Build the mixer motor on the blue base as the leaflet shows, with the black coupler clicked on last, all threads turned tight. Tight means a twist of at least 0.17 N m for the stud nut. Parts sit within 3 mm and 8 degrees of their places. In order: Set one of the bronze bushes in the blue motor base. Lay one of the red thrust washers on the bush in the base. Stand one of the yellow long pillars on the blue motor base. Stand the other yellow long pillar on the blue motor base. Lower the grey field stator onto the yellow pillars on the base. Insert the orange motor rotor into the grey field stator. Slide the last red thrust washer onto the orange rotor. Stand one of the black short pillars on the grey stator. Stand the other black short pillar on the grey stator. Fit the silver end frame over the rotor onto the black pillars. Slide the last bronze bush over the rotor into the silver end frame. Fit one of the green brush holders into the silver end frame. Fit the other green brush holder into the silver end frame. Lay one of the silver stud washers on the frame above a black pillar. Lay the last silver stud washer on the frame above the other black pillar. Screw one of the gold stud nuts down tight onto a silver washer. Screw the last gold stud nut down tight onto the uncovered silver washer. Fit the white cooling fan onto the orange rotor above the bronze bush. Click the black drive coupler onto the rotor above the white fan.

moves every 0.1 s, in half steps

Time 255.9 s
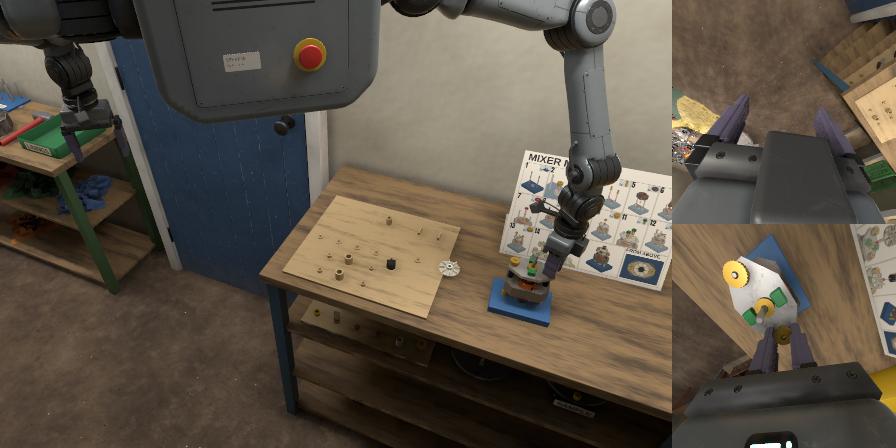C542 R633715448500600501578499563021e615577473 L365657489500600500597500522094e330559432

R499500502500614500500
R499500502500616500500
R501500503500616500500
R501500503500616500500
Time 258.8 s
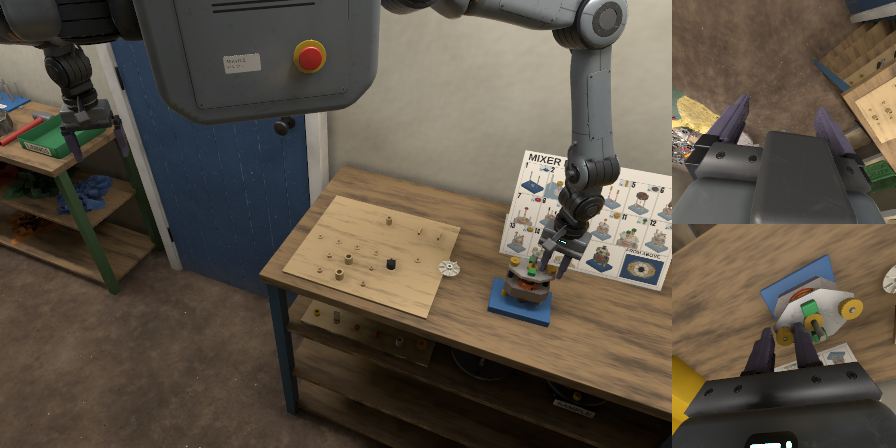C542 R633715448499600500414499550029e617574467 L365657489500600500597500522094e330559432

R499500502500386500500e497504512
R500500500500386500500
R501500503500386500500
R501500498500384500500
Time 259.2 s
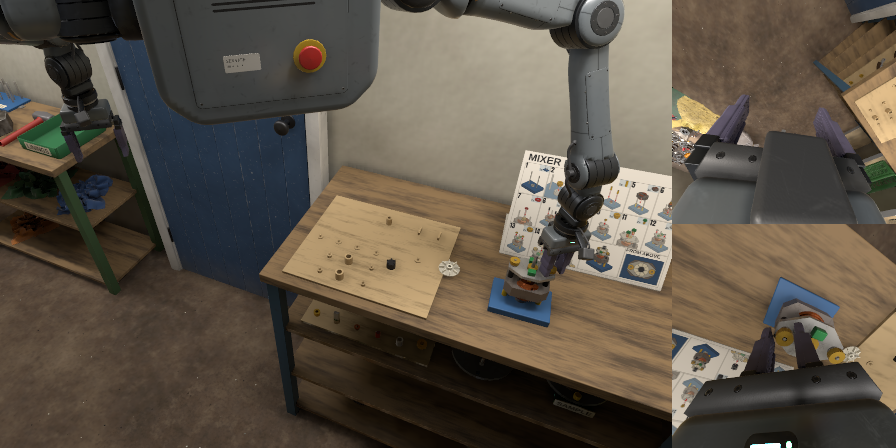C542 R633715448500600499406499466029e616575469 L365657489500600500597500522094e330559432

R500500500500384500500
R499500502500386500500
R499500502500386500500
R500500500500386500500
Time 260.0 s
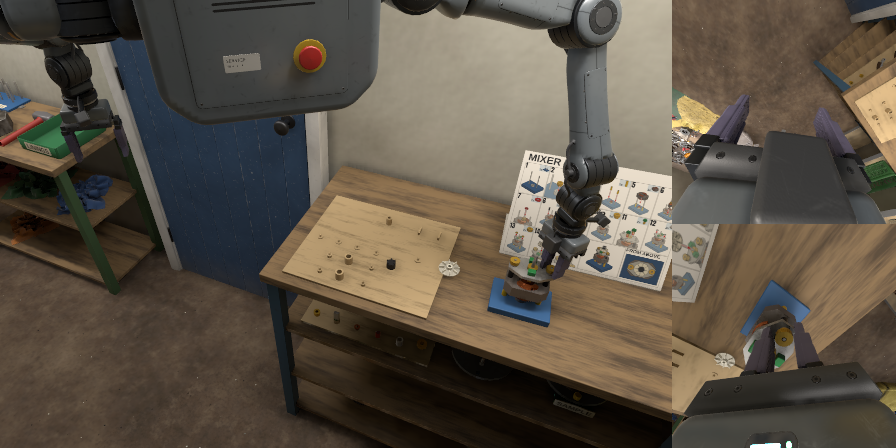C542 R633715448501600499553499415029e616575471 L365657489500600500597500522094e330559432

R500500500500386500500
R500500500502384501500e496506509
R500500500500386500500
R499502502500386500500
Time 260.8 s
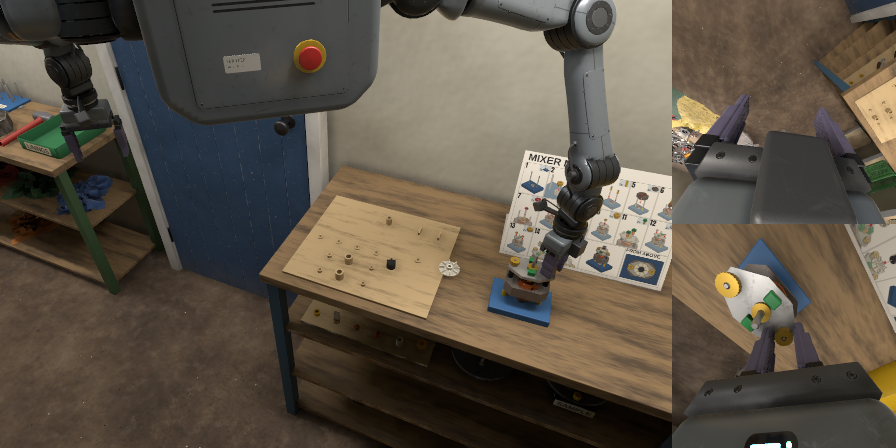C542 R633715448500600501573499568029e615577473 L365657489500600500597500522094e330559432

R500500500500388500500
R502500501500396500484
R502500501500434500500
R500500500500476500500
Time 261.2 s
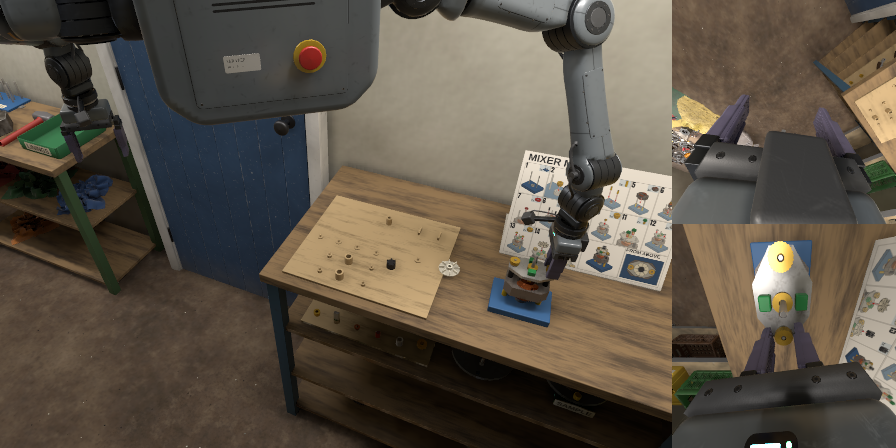C542 R633715448500600501520499598029e615577473 L365657489500600500597500522094e330559432

R500500500500494500500
hold
hold
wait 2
R500500500500550500500
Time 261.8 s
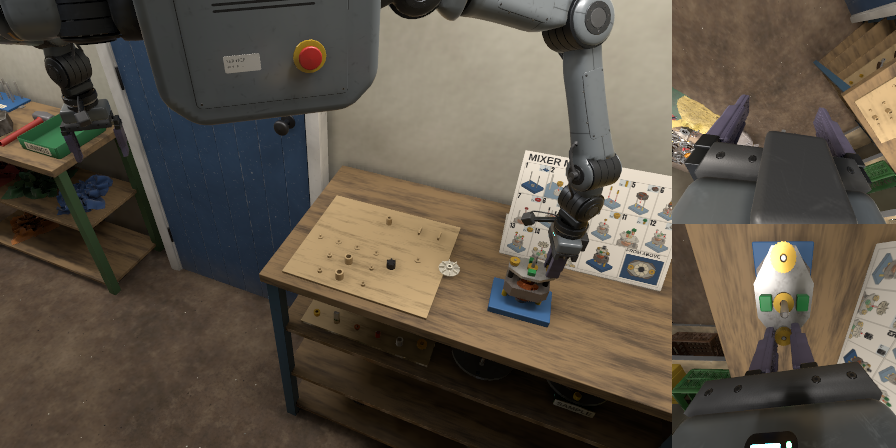C542 R633715448500600501519499598022e615577473 L365657489500600500597500522094e330559432

R500500500500600500500
R500500500500614500500
R500500500500614500500e500500500
R500500500500616500500
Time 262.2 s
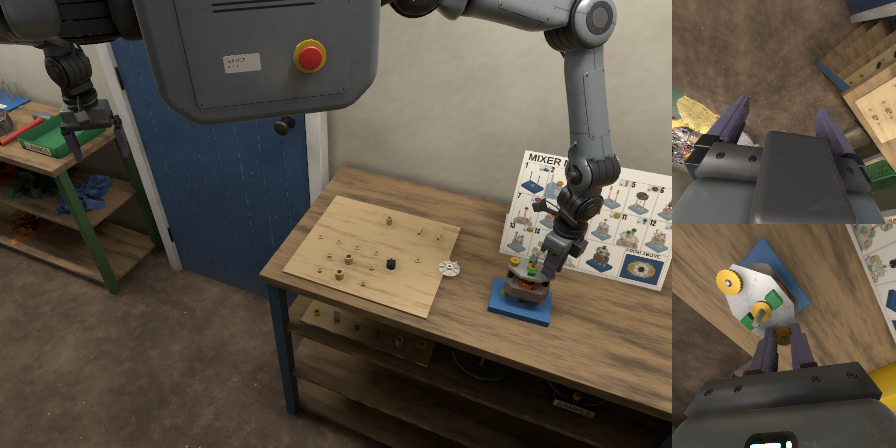C542 R633715448501600501585499553022e615577473 L365657489500600500597500522094e330559432

R500500500500614500500
R500500500500614500500
R502500501500616500500
R502500501500616500500
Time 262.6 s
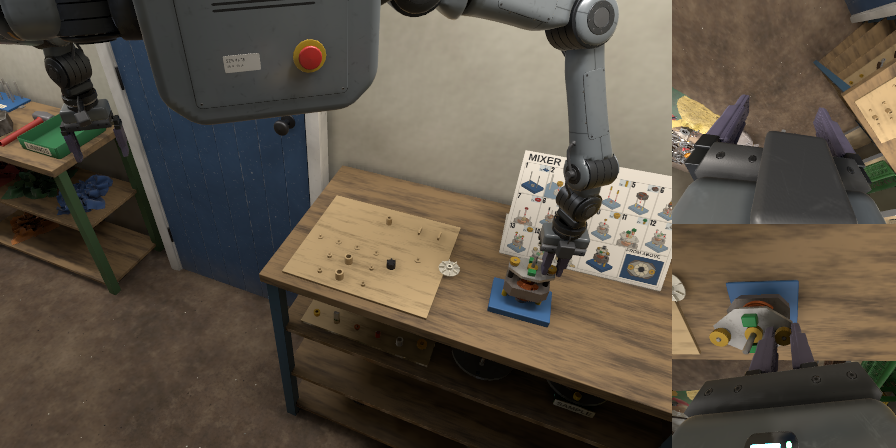C542 R633715448501600500595499468022e616576472 L365657489500600500597500522094e330559432

R502500501500614500500
R502500501500616500500
R502500501500616500500
R502500501500614500500
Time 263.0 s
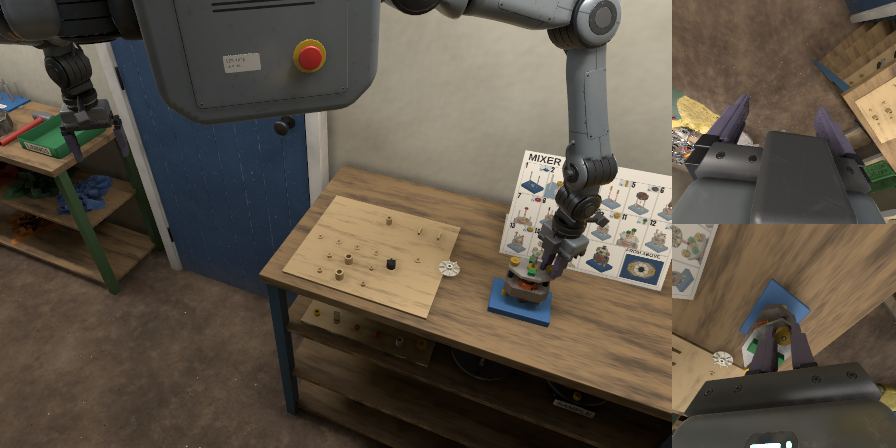C542 R633715448501600499535499406022e616575471 L365657489500600500597500522094e330559432

R502500501500614500500
R503500499500614500500
R503500499500616500500
R503500499500616500500
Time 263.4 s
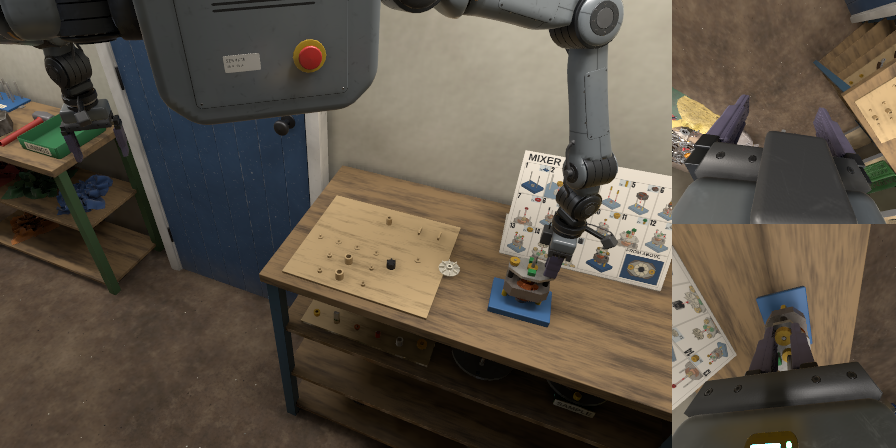C542 R633716448500600499450499414022e616575469 L365657489500600500597500522094e330559432

R503500499500616500500e499502502
R503500499500614500500
R503500499500614500500
R503500499498616499500
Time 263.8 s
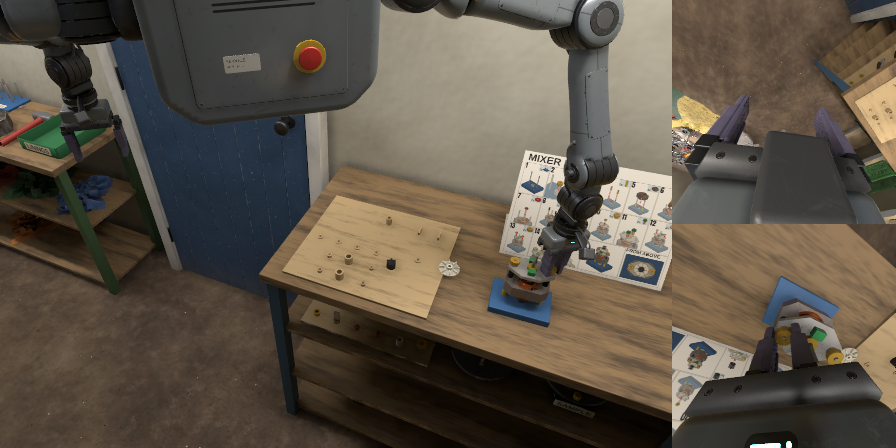C542 R633716448499600499401499484022e616575469 L365657489500600500597500522094e330559432

R501500498498616499500
R501500498500614500500
R501500498500606500510
R501500498500566500508
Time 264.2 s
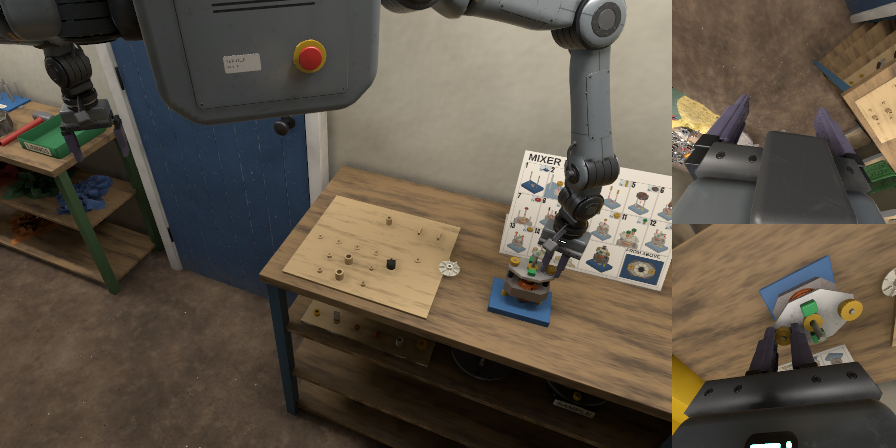C542 R633716448499600500424499565022e617575468 L365657489500600500597500522094e330559432

R501500498500522500500
hold
R499500502500500500500
hold
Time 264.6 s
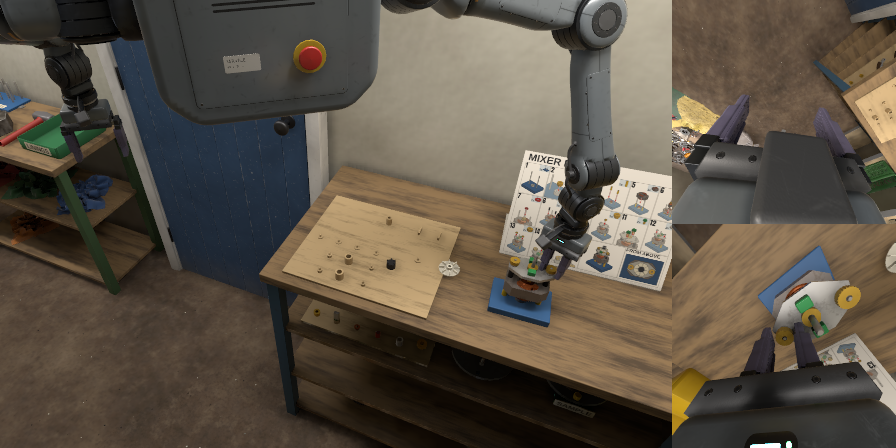C542 R633716448499600500431499572030e617575468 L365657489500600500597500522094e330559432

R500500500
hold
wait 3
R500500500500450500500
R500500500500402500500
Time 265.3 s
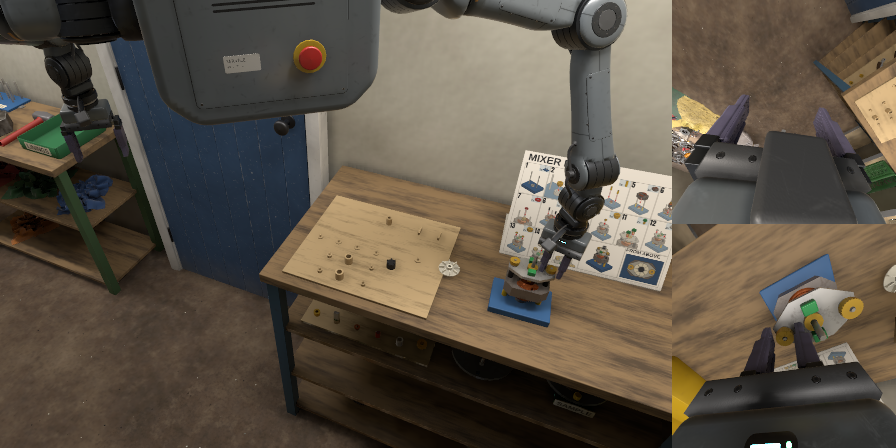C542 R633716448499600500414499551030e617575468 L365657489500600500597500522094e330559432

R500500500500388500500
R500500500500384500500
R500500500500384500500
R500500500500386500500
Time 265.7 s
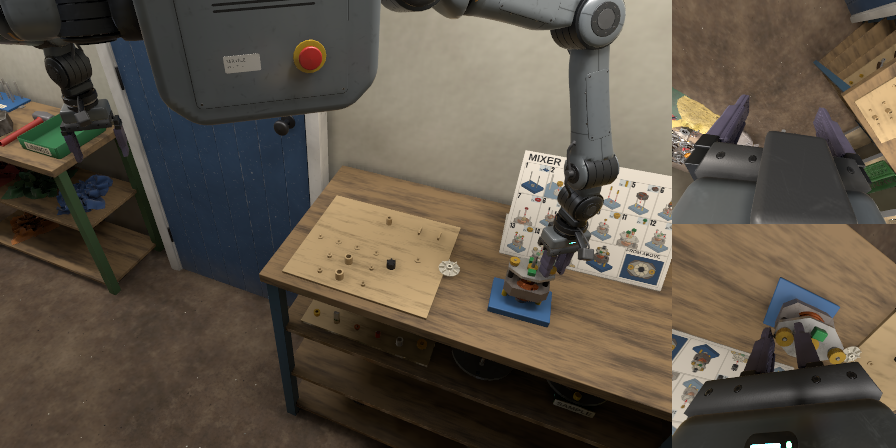C542 R633716448500600499406499466030e617575469 L365657489500600500597500522094e330559432

R500500500500386500500
R499500502500384500500e497504512
R499500502500384500500
R499500502500386500500
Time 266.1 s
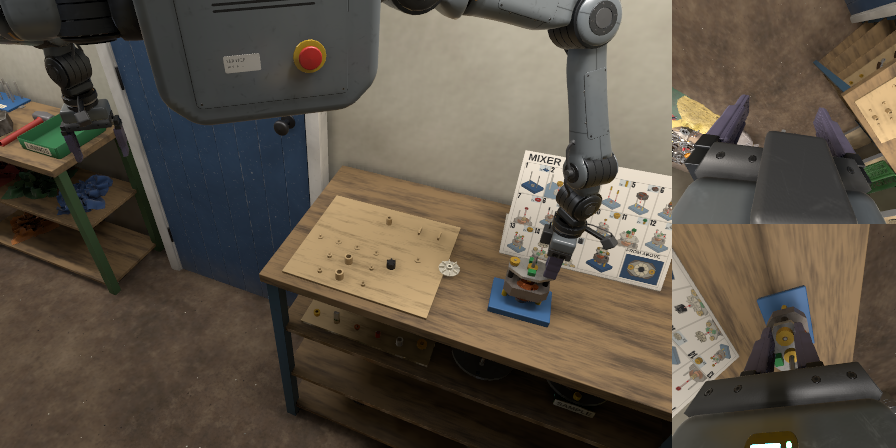C542 R633716448500600499467499406030e616575470 L365657489500600500597500522094e330559432

R501500498500386500500
R500500500500384500500
R500500500500384500500
R500500500500386500500
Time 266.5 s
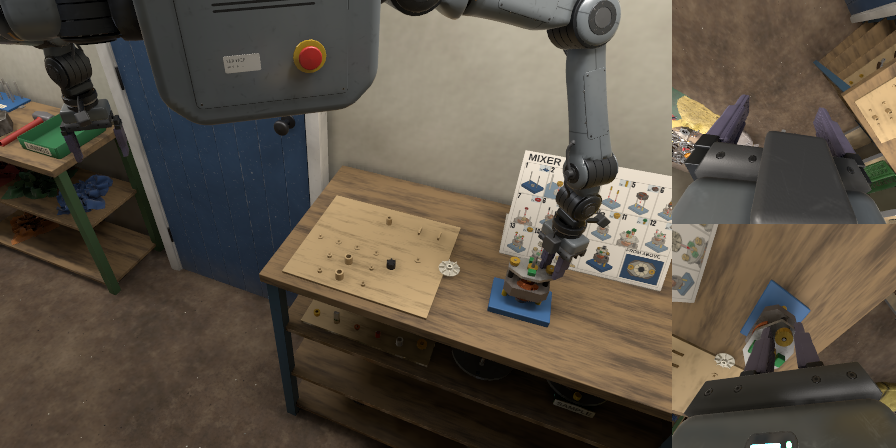C542 R633716448501600499552499415030e616575471 L365657489500600500597500522094e330559432

R500500500500386500500
R499500502500384500500
R500500500500384500500
R498500499500386500500
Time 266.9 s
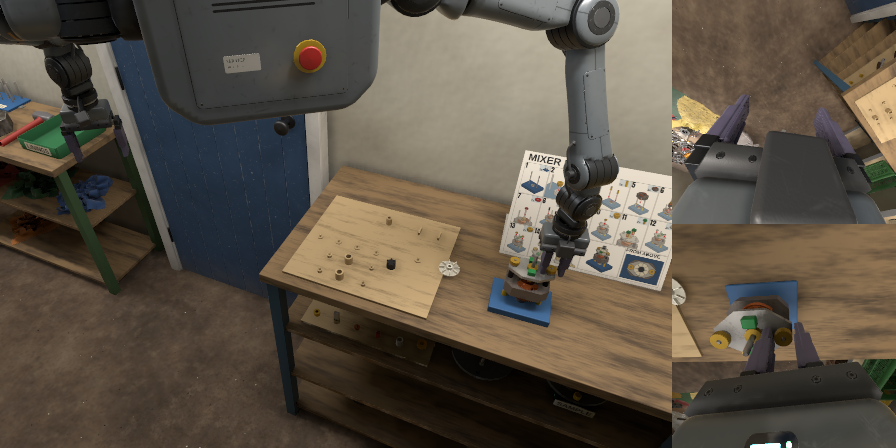C542 R633716448501600500599499487030e616576472 L365657489500600500597500522094e330559432

R498500499499386502500
R500500500499384502500e496508509
R502500501502384501500
R500502500502386501500
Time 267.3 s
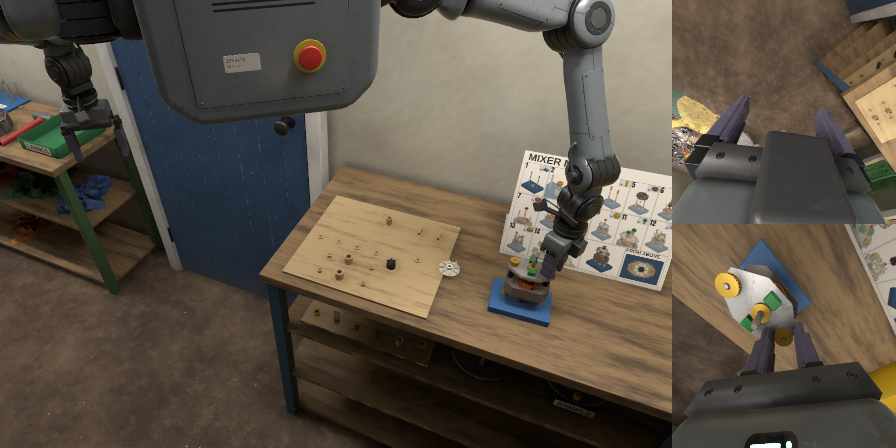C542 R633716448500600501573499568030e615577473 L365657489500600500597500522094e330559432

R501500498500388500500
R500500500500396500483
R500500500500434500500
R500500500500476500500
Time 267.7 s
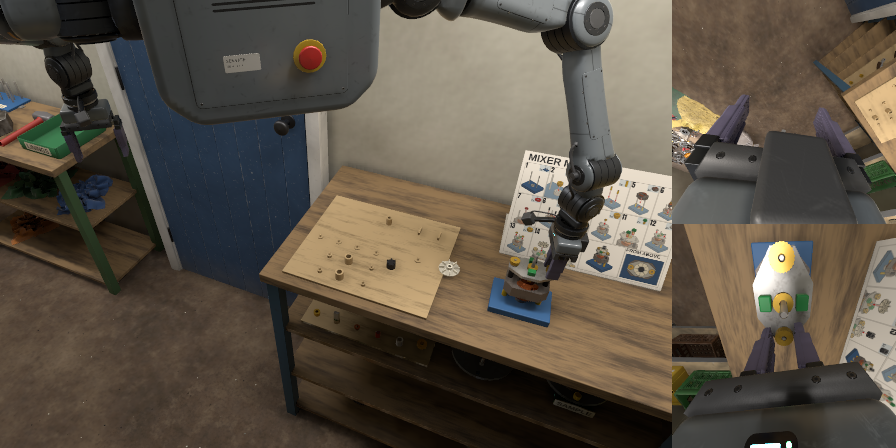C542 R633716448499600501519499598024e615578474 L365657489500600500597500522094e330559432

hold
R500500500500500500500
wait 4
R500500500500548500500
R500500500500598500500
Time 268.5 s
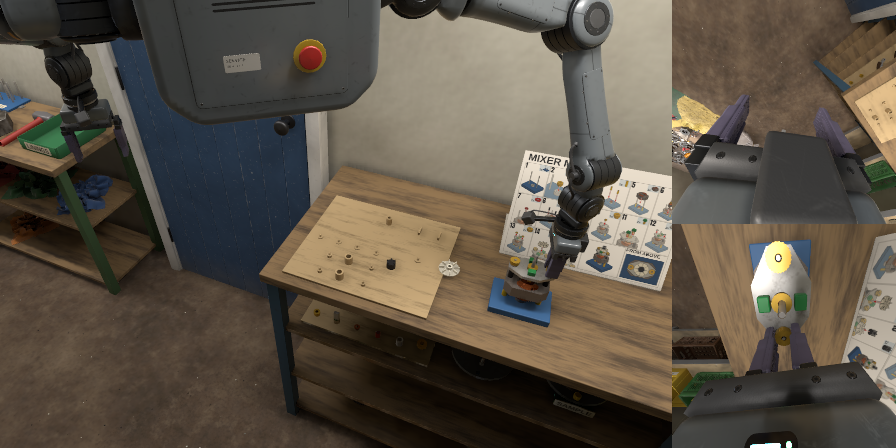C542 R633716448499600501533499594021e615578473 L365657489500600500597500522094e330559432

R500500500500614500500
R500500500500614500500
R500500500500614500500
R500500500500616500500
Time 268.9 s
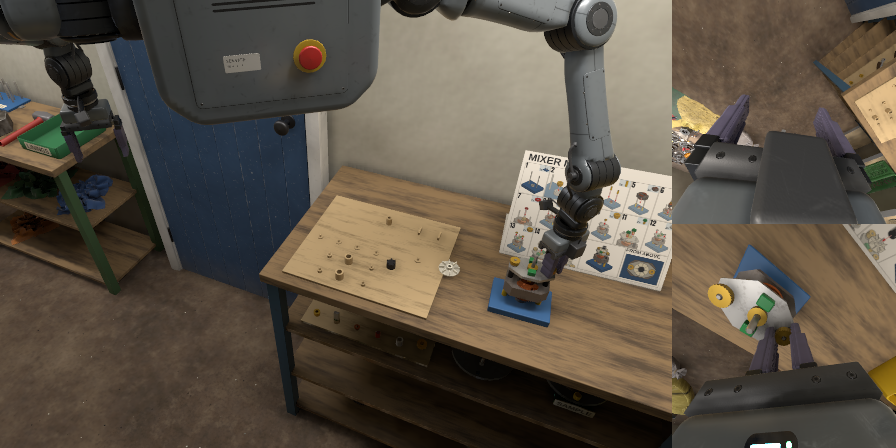C542 R633716448500600501594499534021e615577472 L365657489500600500597500522094e330559432

R500500500500616500500
R502500501500614500500
R502500501500614500500e499500502
R502500501498614499500
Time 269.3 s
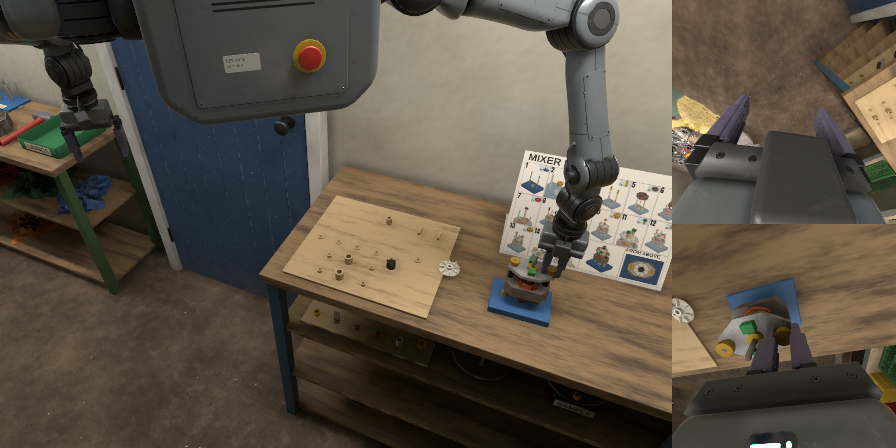C542 R633716448501600501586500449020e616576471 L365657489500600500597500522094e330559432

R502500501498614499500
R502500501500616500500
R502500501500616500500
R502500501500614500500
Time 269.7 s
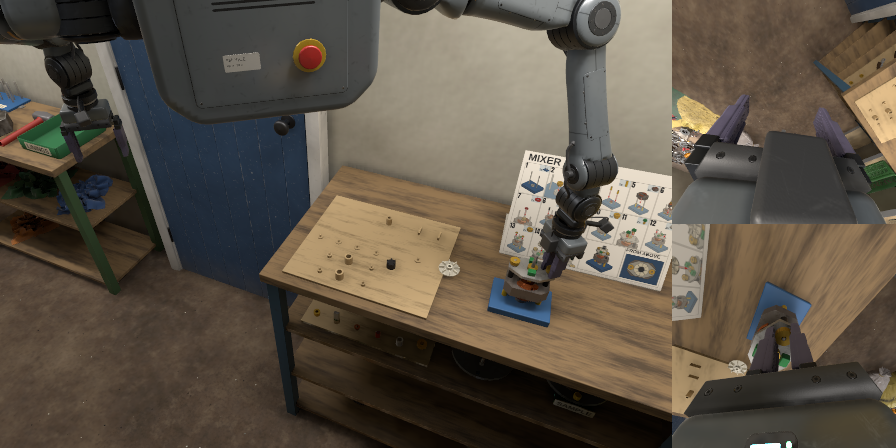C542 R633716448500600500515499401020e616576470 L365657489500600500597500522094e330559432

R503500499500614500500
R503500499498614499500
R503500499498616499500
R503500499500616500500
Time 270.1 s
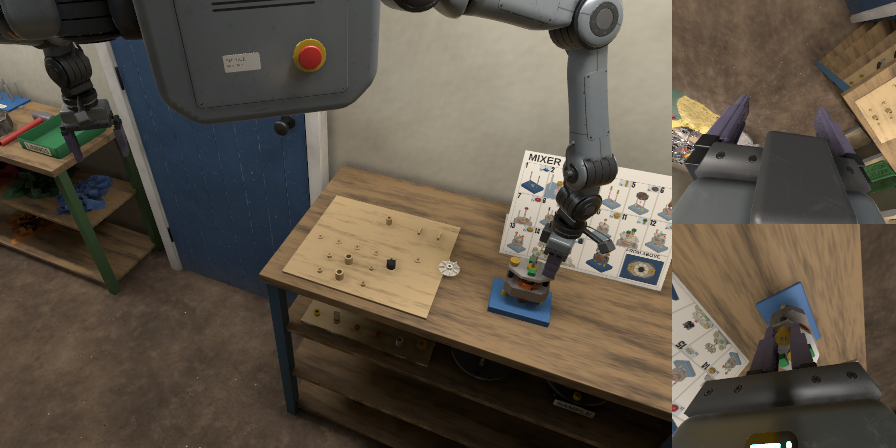C542 R633716448500600499433499426020e616575469 L365657489500600500597500522094e330559432

R503500499500614500500
R503500499498614499500
R501500498498614499500e500500500
R501500498500614500500
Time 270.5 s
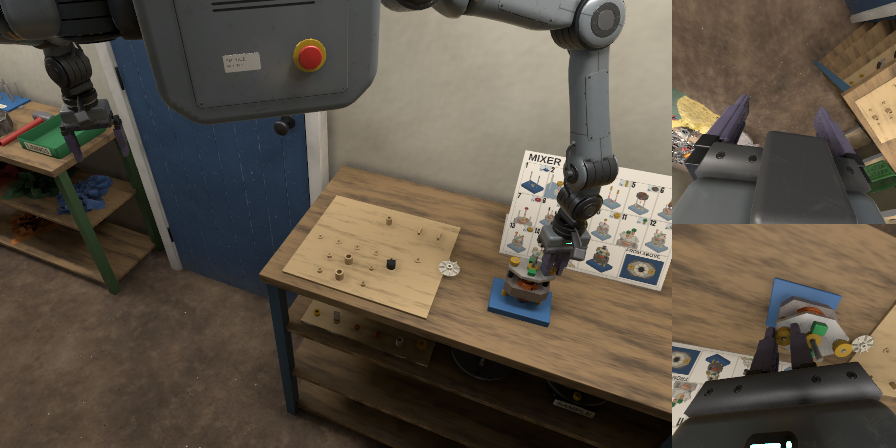C542 R633716448499600499400499505020e616575468 L365657489500600500597500522094e330559432

R501500498500616500500
R501500498500608500510
R501500498500566500509
R501500498500522500500
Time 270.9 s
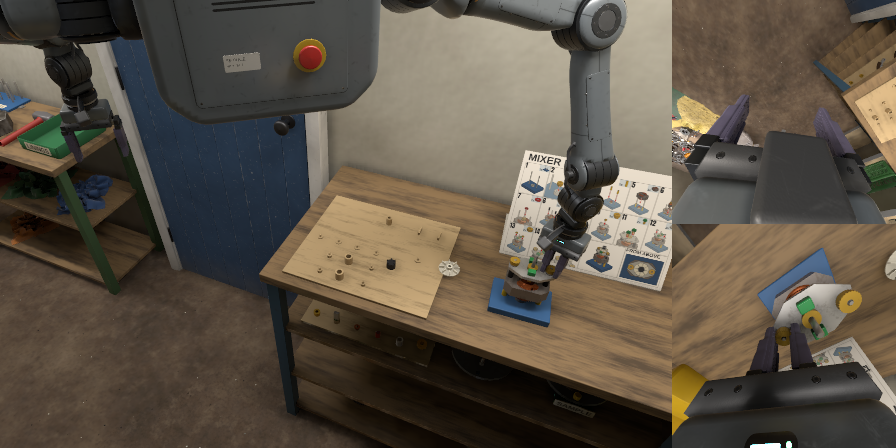C542 R633716448499600500428499570020e617575467 L365657489500600500597500522094e330559432

hold
hold
hold
hold
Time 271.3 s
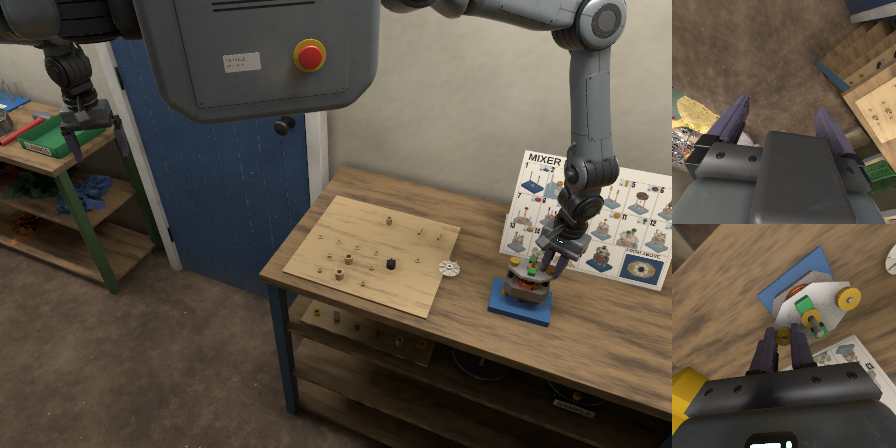C542 R633716448499600500430499571028e617575467 L365657489500600500597500522094e330559432

hold
hold
hold
R499500502500456500500
R499500502500410500500
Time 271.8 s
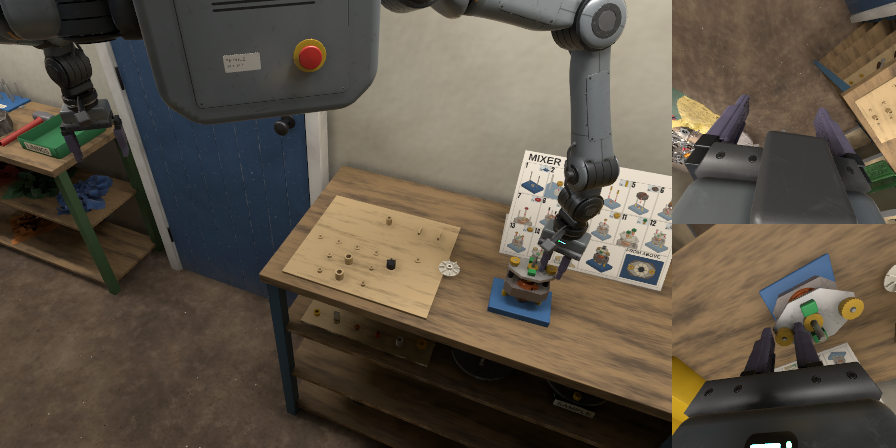C542 R633716448499600500415499552029e617575467 L365657489500600500597500522094e330559432

R500500500500396500500
R500500500500396500500
R500500500500396500500
R500500500500396500500
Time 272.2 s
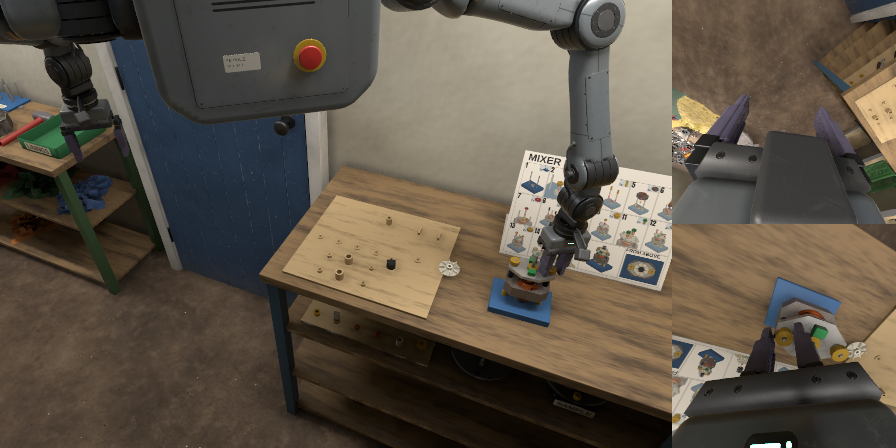C542 R633716448499600499403499475029e616575468 L365657489500600500597500522094e330559432

R500500500500396500500e497502512
R500500500500396500500
R501500503500396500500
R501500498500396500500
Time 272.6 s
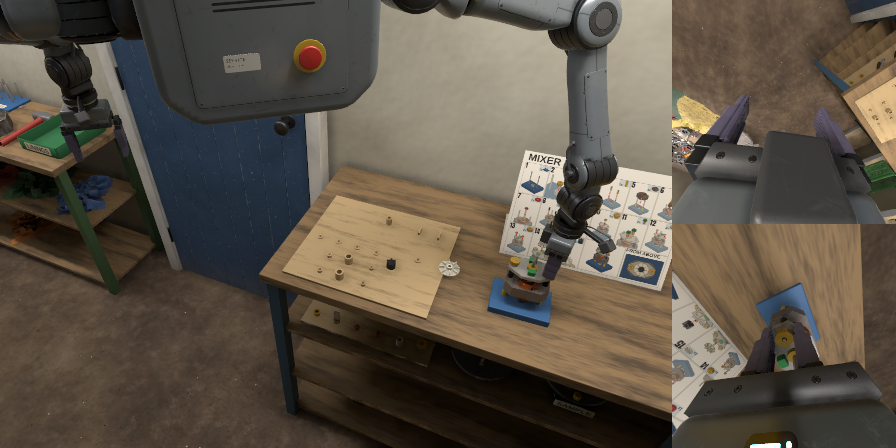C542 R633716448500600499451499413029e616575470 L365657489500600500597500522094e330559432

R500500500500396500500
R500500500500396500500
R499500502500396500500
R500500500500396500500
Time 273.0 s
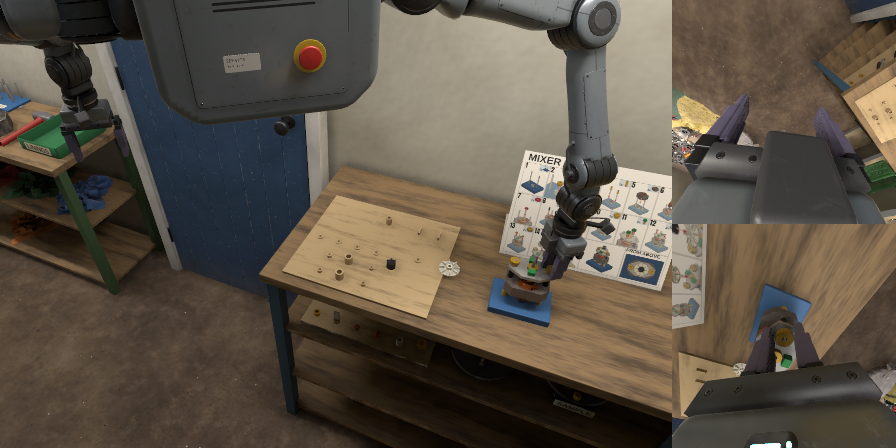C542 R633716448501600499529499404029e616576471 L365657489500600500597500522094e330559432

R498500499500394500500
R500500500500396500500
R500500500500398500500
R500500500502406501484
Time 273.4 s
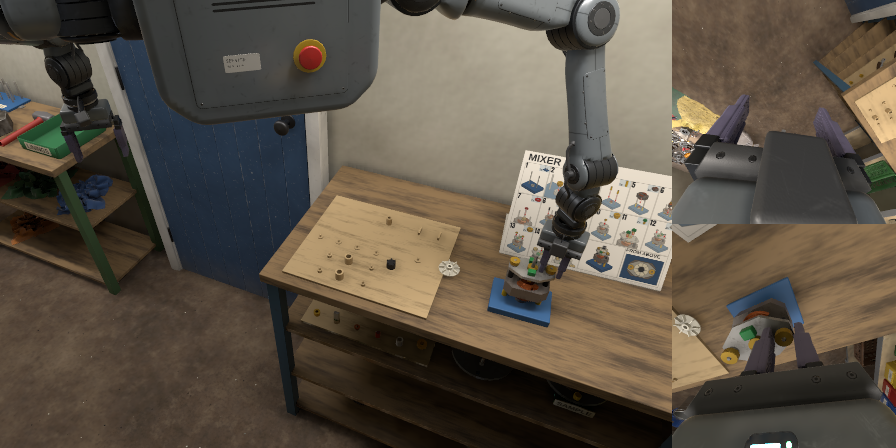C542 R633716448501600500588499453029e616576471 L365657489500600500597500522094e330559432

R500500500502440501500
R500500500500478500500
hold
hold
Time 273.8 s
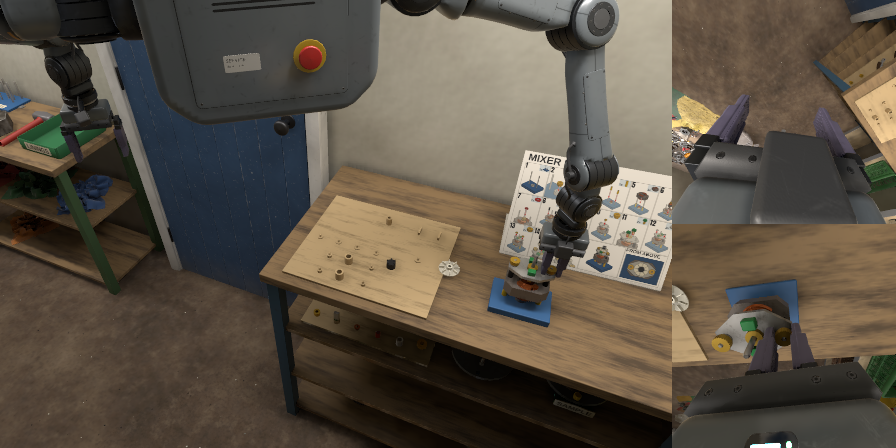C542 R633716448501600501595499470022e616576471 L365657489500600500597500522094e330559432

R500500500500500500500
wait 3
R500500500500544500500
R500500500500590500500
R500500500500604500500
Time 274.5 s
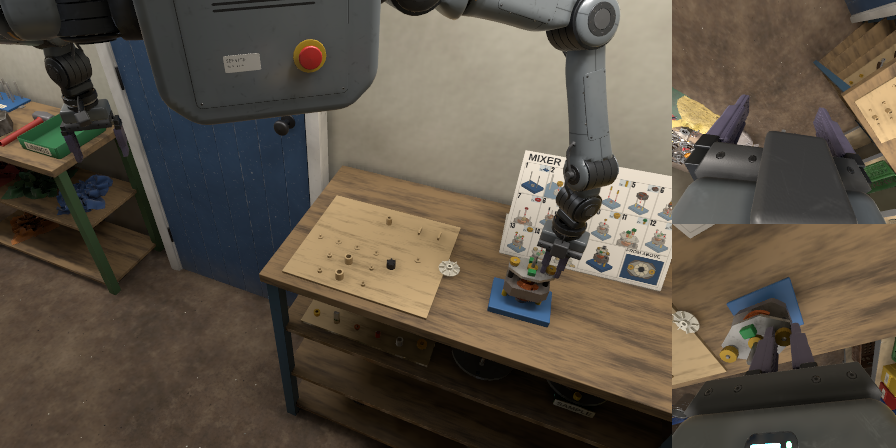C542 R633716448501600500580500440022e616576471 L365657489500600500597500522094e330559432

R500500500500604500500e498500504
R500500500500604500500
R500500500500604500500
R500500500500604500500
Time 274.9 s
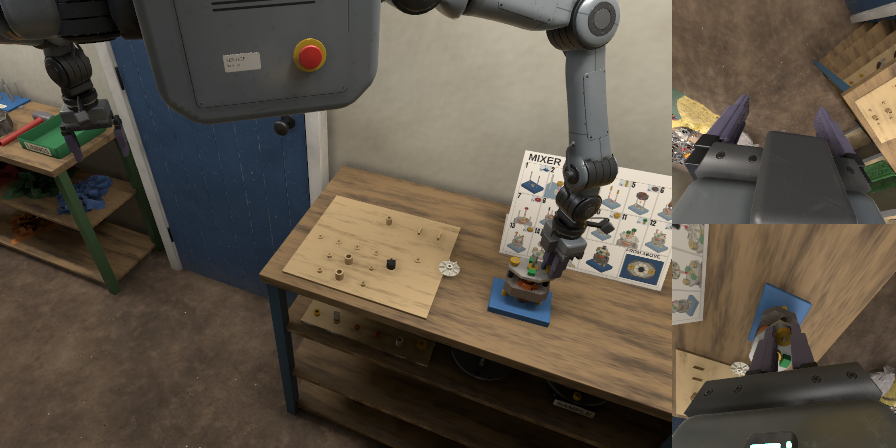C542 R633716448501600500513500401022e616576471 L365657489500600500597500522094e330559432

R500500500500604500500
R500500500500604500500
R500500500500604500500
R500500500500606500500
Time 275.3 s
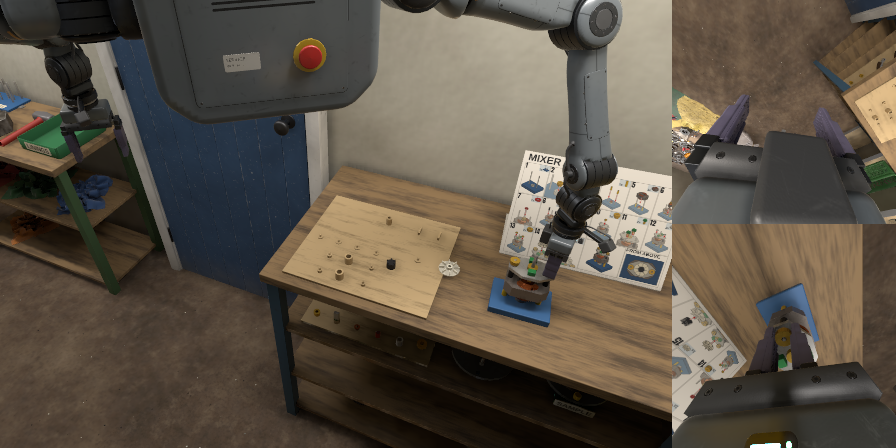C542 R633716448500600499437500422022e616575469 L365657489500600500597500522094e330559432

R500500500500606500500
R500500500500604500500
R500500500500604500500
R500500500500604500500
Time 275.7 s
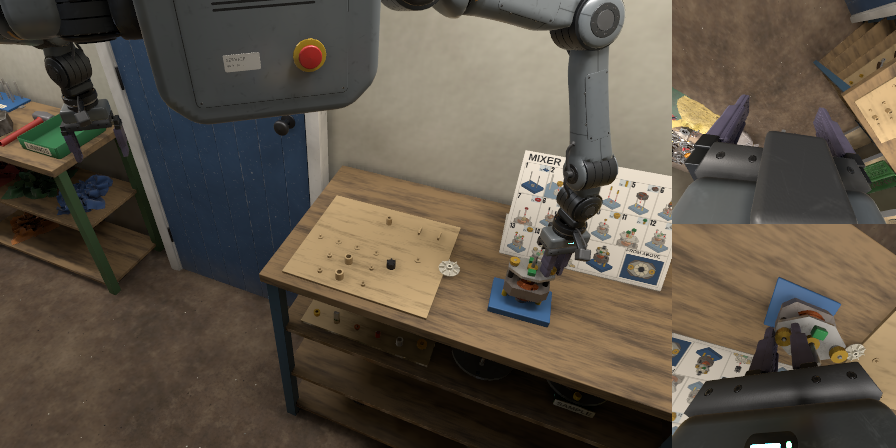C542 R633716448500600499400500492022e616575468 L365657489500600500597500522094e330559432

R500500500500598500500
R502500501500560500500
R502500501500520500500
hold
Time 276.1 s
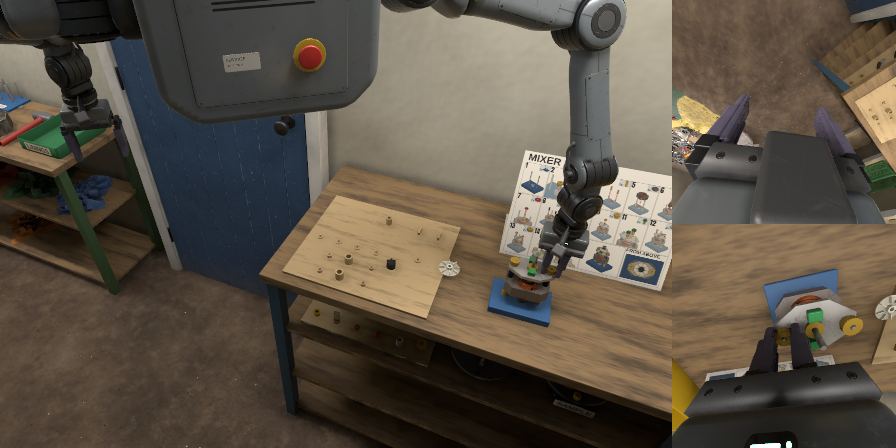C542 R633716448499600499407500538022e616575468 L365657489500600500597500522094e330559432

hold
R502500501500522500500
R502500501500544500500
R502500501500550500500
